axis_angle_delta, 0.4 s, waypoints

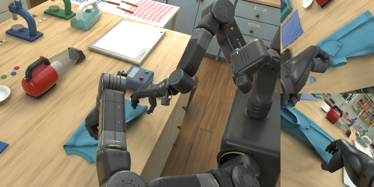R 447 -31 921, 13 1 -99, 99 5 13, 45, tips 15 16 124, 21 76 125, 4 77 125, -12 77 121, -28 79 109. L 482 179 972, -38 -5 -92, -91 -14 38, 0, tips 17 -46 122, 21 -58 126, 4 -52 124, -13 -49 121, -28 -51 109. Camera 185 659 1649, 28 -70 -66, -90 -43 7

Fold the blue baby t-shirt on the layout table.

right position: -0.5 0.4 -0.4; rotation: -0.10 -0.99 0.04 2.2; gripper: 4.6; thumb: -0.1 -0.1 -0.1; index: 0.0 0.0 0.0; middle: 0.0 0.1 0.0; ring: 0.0 0.0 0.0; little: 0.0 0.0 0.0
left position: 1.1 0.1 0.0; rotation: -0.28 0.72 -0.63 2.1; thumb: 0.2 -2.2 -1.2; index: -0.2 1.7 -0.7; middle: 0.1 0.6 -0.3; ring: 0.0 0.0 0.0; little: 0.0 0.0 0.0
